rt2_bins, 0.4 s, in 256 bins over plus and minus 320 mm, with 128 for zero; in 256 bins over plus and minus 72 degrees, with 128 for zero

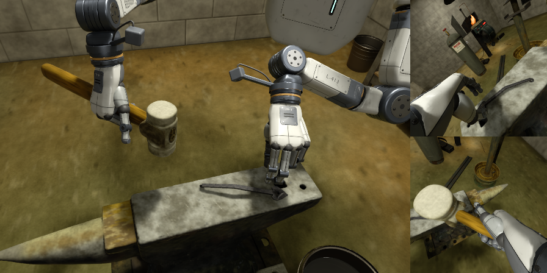R 497 -222 103, -38 37 -85, 90 -8 -43, 0, tips 64 97 78, 21 32 76, 5 29 63, -11 29 57, -27 33 62. L 434 61 61, 24 9 -97, -86 -45 -25, 37, tips 15 -21 124, 24 -73 126, 7 -73 125, -10 -40 66, -22 -39 60. Camera 850 93 539, -64 -29 -71, -47 88 6

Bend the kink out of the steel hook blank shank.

0 128 128 128 128 128 128 255 128 128 128 128 128 128 128 128 128 128 128 128 128 128 128 131 138 126 122 148 127 139 128 129 128 128 127 128 128 127 128 128 128 128 128 128 128
